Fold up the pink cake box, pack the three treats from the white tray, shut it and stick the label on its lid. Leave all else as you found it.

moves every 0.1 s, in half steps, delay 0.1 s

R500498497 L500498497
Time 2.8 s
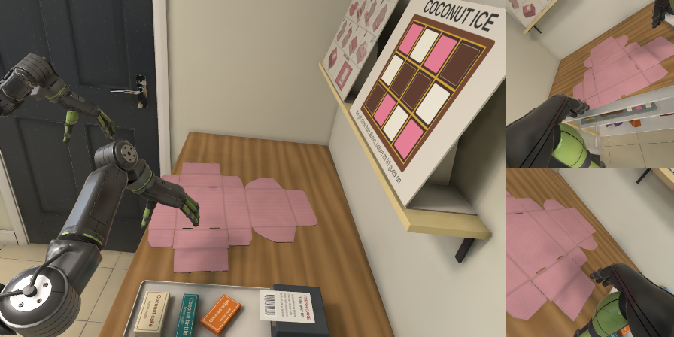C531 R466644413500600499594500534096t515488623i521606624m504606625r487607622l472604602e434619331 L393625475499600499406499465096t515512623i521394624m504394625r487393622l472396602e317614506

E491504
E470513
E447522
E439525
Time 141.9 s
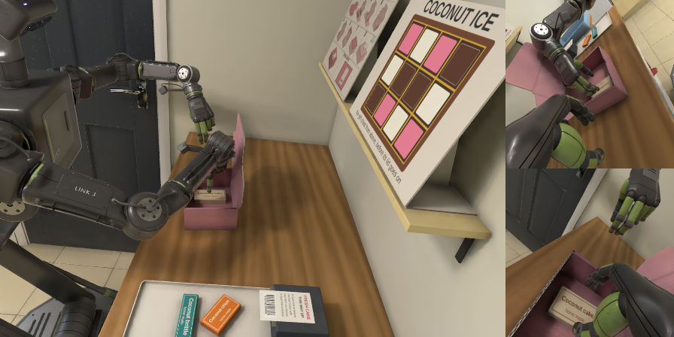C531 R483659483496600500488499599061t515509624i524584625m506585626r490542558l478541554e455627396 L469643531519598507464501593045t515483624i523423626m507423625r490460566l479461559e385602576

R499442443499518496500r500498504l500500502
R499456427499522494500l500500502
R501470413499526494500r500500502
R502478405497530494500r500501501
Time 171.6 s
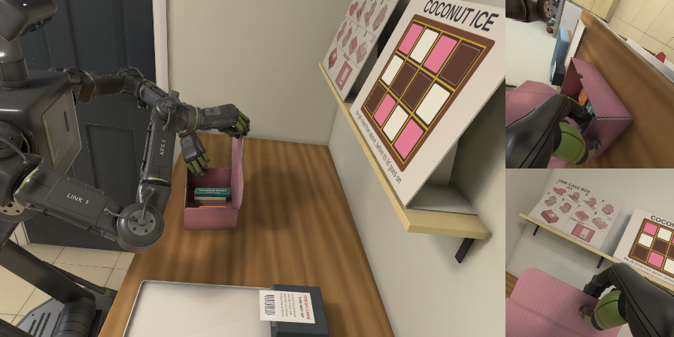C531 R504607470559574533576435509007t515533625i524556626m506555626r490540566l478539559e455627385 L474663502550587505488501599009t515468624i523443626m506444625r490460566l479461560e394611572

Rt501513497i499494498m500497498r500500499l500500499 Li500505500m500500499
Rt502523492i498489496m499493495r500500497l501500497 Lt500493499i500503499m500502498
Rt503529487i497485494m499490493 Lt501482495i498507496m499507496r500500497l500500498
Rt502527488r500500497l501501497 Lt503473490i497511494m499512494l501500497
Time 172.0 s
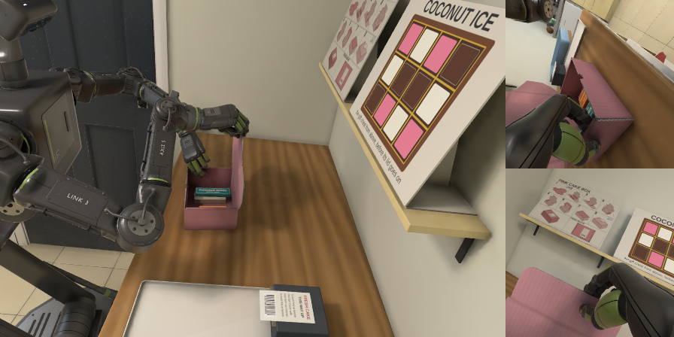C531 R504607470559574533576435509001t516537624i524555625m506552624r490540564l479539557e455627385 L474663502550587505488501599007t515468624i524447626m506446624r490460566l479461560e394612572

Rr500500497 Lt503474490i497513494m499512494r500500497
R493500495501500492500m500490495r500500497l500500498 Lt503475490m499513494r500500497l501499497
R480506496503500480500r500500497l500500498 Lr500500497
R472514495504502472500r500500497l500500498 Lm501513493r500500497l500500498
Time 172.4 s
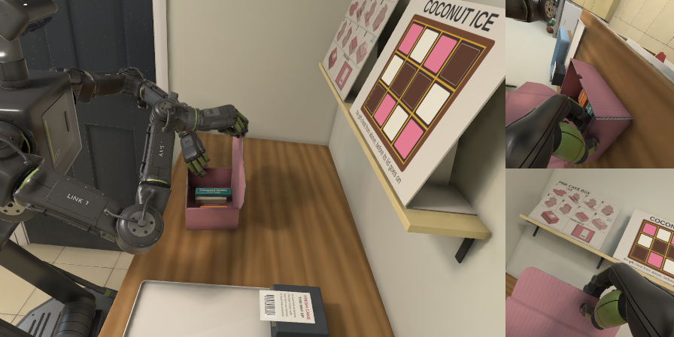C531 R504608470561571534574433509000t516538624i525554625m507551624r490540560l479540555e455628385 L474663502550587505488501599004t515466624i523447625m503447625r490460562l479460556e394612572

R472522496504502468500 Lr500500497l500500498
R476530497504500466500r500501498l500501498
R482542498504500466500 Lr500499498l500499498
R490550499504500468500t501523490i495485494m496488493e469544474
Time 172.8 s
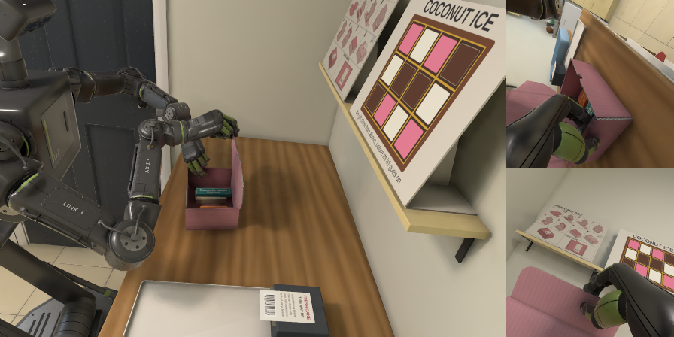C531 R498609469577553536555417505000t517540623i525555625m509553624r490541558l479541552e451635381 L474663502550587506488501599004t515466624i523447625m506447625r491460559l479460553e394612572

R498554500502500470500t501521491m496487492r499501499l500501499e471536476
R506552499502500472500t501518492i496484493m498485491 Lr499499498l500499498
R513552496503502476500
R515548496503502478500t504520491i499487494m502486492r500501499
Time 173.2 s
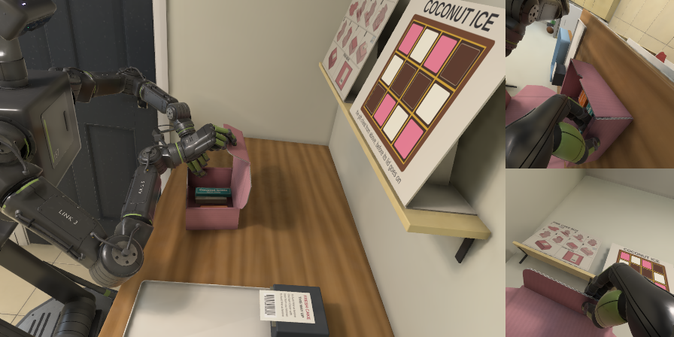C531 R498618470586534538535406504000t514541623i522553625m502553624r490542557l478542551e445643376 L474663502550587505488501599004t515466624i523447625m506447625r490459557l478459551e394611572

R517544496503502480500 Lr500498499
R519544496502500486500t505523490i499491496r500501499
R519544496501500492500
R515538496501500496500t504524489m503487493e498504502
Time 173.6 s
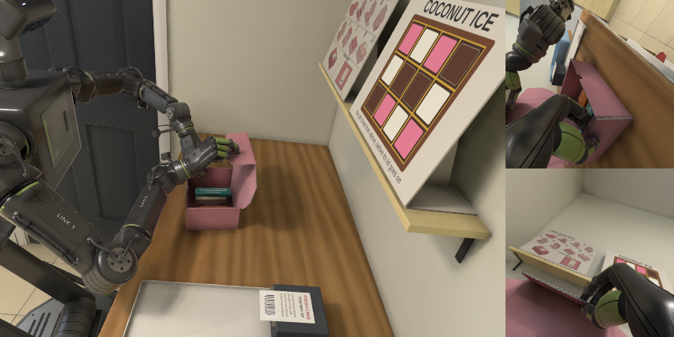C531 R501624470590520538521402502000t514539624i523551624m502555624r490543556l478542551e441648376 L474663502550587505488501599004t515466624i523447625m506447625r490457555l478458551e394611572

R508528497
hold
hold
Rt502523490
R495512495 Lt501487496i499506498m500507497
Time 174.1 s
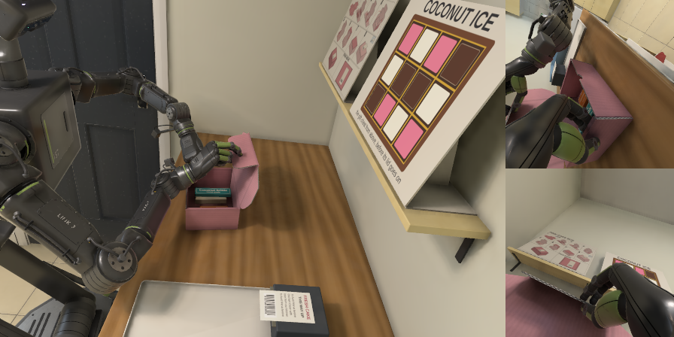C531 R503626470591516538517401502000t515539624i524552624m503557624r490543556l478542551e441648376 L474663502550587505488501599004t515466624i523447625m506447625r490457555l478458551e394612572

R485508494499498508500 L498496500502498500500t500501500i500501500m500501500
R479502493499496508500 L496494499t500502500i500498500m500498500
R475500493 L494492501500498500500t500504500i500496500m499496500
R473498493501494508500i497489495m502481491 L488482500t500510500i501488499m500487499r500501502l500501501
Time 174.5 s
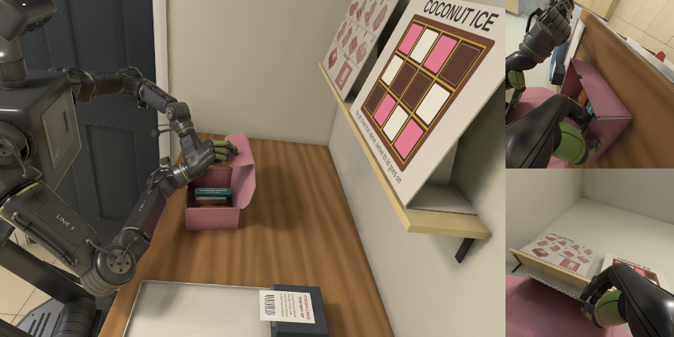C531 R499625470591517539518402502000t515540624i524552624m503556624r490543556l478542551e440648375 L473663502549587506487500599009t515468624i524444626m506444626r490457555l478458551e394611572

R471494492501494510500 L480466496500498500500i501484499m500484498r500502506l501502505
R469492490501494510500 L476454497500498500500t500505500i499488499m500488499r500501504l500501504
R469492490501492510500 L473450505499496504500i499496500m500496500r500503504l501502504
R467496492500492512500t501523489m500484491e498494482 L472452517499494508500m500501501r500501505l500501504
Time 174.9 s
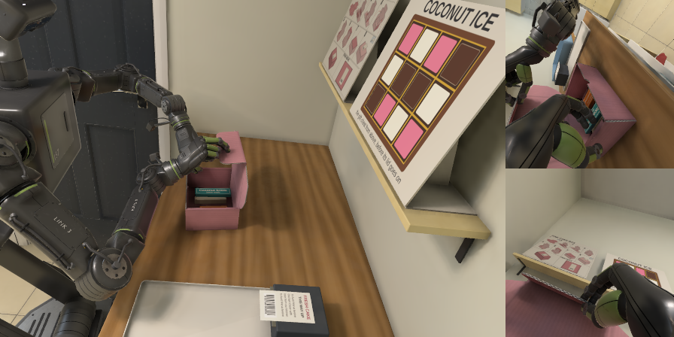C531 R493623468588521542522402502000t515540624i523552624m505554624r490543556l478542551e439649372 L469656502549587507485501599033t515476624i524429625m506429624r490459560l478460555e391609574

R465498492500492512500 L472456531499490510500l501501504
R461500491500490512500 L476462545496486514500r500499503
R459504491501490510500m498486493 L483468556496484518500r500500502
R457508491501492510500 L494472562496482520500
